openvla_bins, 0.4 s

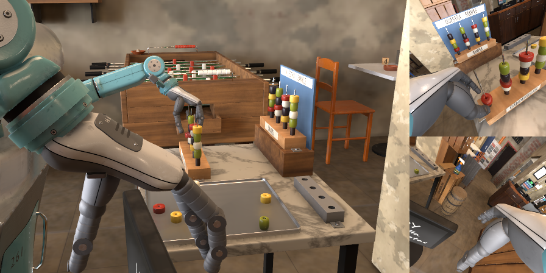R -54 107 370, 1 95 31, 100 -4 9, 96, tips 15 -12 123, 21 106 124, 4 106 125. L -45 -23 1274, 4 100 -7, -100 3 -7, 22, tips 16 -20 124, 15 -70 126, 7 -44 65. Base. Camera 447, -1 -95 -31

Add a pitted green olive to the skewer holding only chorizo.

128 128 128 128 128 128 255 128 128 128 128 128 128 128 128 128 171 121 125 128 126 127 66 128 127 128 128 128 128 128 127 132 128 128 128
